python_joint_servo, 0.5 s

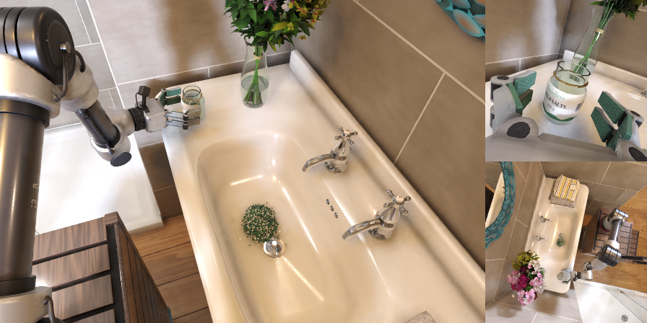R joints -73 54 111 -120 72 -12, 621 534 885, 95 28 -17, 28 -96 -1, 104. Camera 516 -232 1522, 22 61 -76, 94 -33 1
arm.servo_j([-1.279, 0.940, 1.944, -2.093, 1.265, -0.218])
arm.gripper.move(0.104)

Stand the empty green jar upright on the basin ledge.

arm.servo_j([-1.416, 0.683, 2.103, -1.853, 1.076, -0.363])
arm.gripper.move(0.112)
